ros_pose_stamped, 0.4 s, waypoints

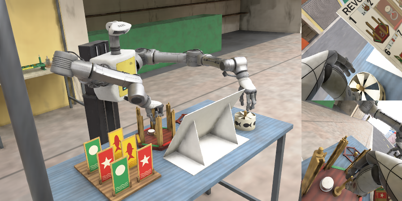R 454 -280 110, 3 11 -99, 29 95 11, 2, tips 17 41 134, 26 63 136, 6 57 136, -12 42 65. L 849 20 128, 0 1 -100, -69 72 0, 50, tips 13 -18 134, 26 -84 136, 7 -84 136, -11 -43 72. Base. Camera 1072 -1432 728, -45 82 -36, 89 46 -7
right_pose: {position: {x: 0.4535, y: -0.2798, z: 0.1095}, orientation: {x: 0.146, y: 0.988, z: 0.056, w: 0.005}}
right_gripper: {position: 0.0022}
right_thumb: {thumb_x: 0.0170, thumb_y: 0.0413, thumb_z: 0.1344}
right_index: {index_x: 0.0264, index_y: 0.0627, index_z: 0.1363}
right_middle: {middle_x: 0.0065, middle_y: 0.0567, middle_z: 0.1356}
right_ring: {ring_x: -0.0116, ring_y: 0.0423, ring_z: 0.0654}
left_pose: {position: {x: 0.8489, y: 0.0203, z: 0.1277}, orientation: {x: -0.373, y: 0.928, z: 0.002, w: 0.002}}
left_gripper: {position: 0.0502}
left_thumb: {thumb_x: 0.0131, thumb_y: -0.0175, thumb_z: 0.1343}
left_index: {index_x: 0.0262, index_y: -0.0841, index_z: 0.1359}
left_middle: {middle_x: 0.0065, middle_y: -0.0838, middle_z: 0.1355}
left_ring: {ring_x: -0.0110, ring_y: -0.0431, ring_z: 0.0715}
base: {forward: 0.0000, left: 0.0000, turn_left: 0.000}

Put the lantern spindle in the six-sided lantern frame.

right_pose: {position: {x: 0.4532, y: -0.2806, z: 0.1071}, orientation: {x: 0.146, y: 0.988, z: 0.056, w: 0.005}}
right_gripper: {position: 0.0000}
right_thumb: {thumb_x: 0.0170, thumb_y: 0.0453, thumb_z: 0.1331}
right_index: {index_x: 0.0254, index_y: 0.0584, index_z: 0.1351}
right_ring: {ring_x: -0.0116, ring_y: 0.0422, ring_z: 0.0655}
left_pose: {position: {x: 0.8491, y: 0.0205, z: 0.1275}, orientation: {x: -0.373, y: 0.928, z: 0.002, w: 0.002}}
left_gripper: {position: 0.0501}
left_thumb: {thumb_x: 0.0130, thumb_y: -0.0176, thumb_z: 0.1343}
left_middle: {middle_x: 0.0065, middle_y: -0.0839, middle_z: 0.1358}
left_ring: {ring_x: -0.0110, ring_y: -0.0431, ring_z: 0.0716}
base: {forward: -0.0001, left: 0.0000, turn_left: 0.000}
